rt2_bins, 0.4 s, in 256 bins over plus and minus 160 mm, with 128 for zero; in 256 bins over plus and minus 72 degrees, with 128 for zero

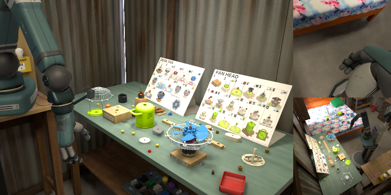R 327 -367 182, 44 37 -82, -45 -70 -55, 64, tips 15 7 124, 21 86 125, 4 86 125. Base. Camera 320 -1132 615, 26 91 -33, 96 -28 0

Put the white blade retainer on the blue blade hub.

0 183 194 118 114 129 183 84 128 128 128 128 128 128 128 128 128 128 128 128
